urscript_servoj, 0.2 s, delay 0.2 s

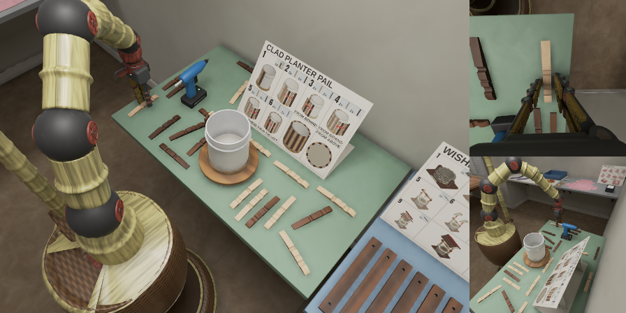R joints -45 19 31 88 0 43 44, 441 415 22, -1 0 -100, -2 100 0, 29. Torso joints 124. Base. Camera 23 -472 1001, 40 38 -83, 69 -72 0
servoj([-0.7889, 0.3302, 0.5390, 1.5287, 0.0008, 0.7454, 0.7726])
rq_move(198)
set_torso([0.124])
set_base([0.000, 0.000, 0.0000])

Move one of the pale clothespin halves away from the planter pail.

rq_move(227)
